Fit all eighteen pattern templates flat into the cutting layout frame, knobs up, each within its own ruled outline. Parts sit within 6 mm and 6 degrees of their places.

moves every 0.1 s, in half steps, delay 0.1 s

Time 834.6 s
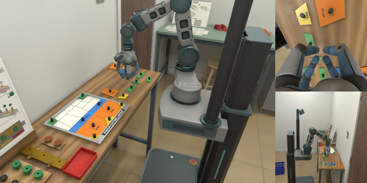C532 R496647527499600500490500600021t500480657i521500657m500520657r480500657e557543516

R608500564500528498500
R599500559500524498500
R586500551500520498500
R559500536502516498500
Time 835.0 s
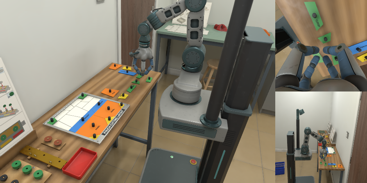C532 R517647539499600499508501600021t500480657i521500657m500520657r480500657e572542514

R533502520
R515502508500504498500
R504500503
hold
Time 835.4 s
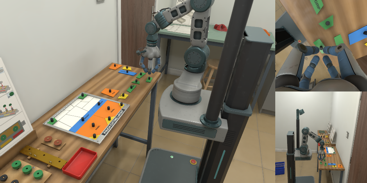C532 R522647542500600500513500599021t500480657i521500657m500520657r480500657e574542513

hold
hold
R500516500
R500534502
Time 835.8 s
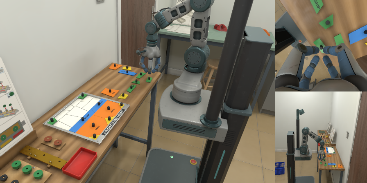C532 R522647542500600500513500599021t500480657i521500657m500520657r480500657e573542514

R500544502
R500546500t500504500i496500500m500495500r504500500e478510515
R500536498
R502522498t500504500i495500500m500495500r504500500
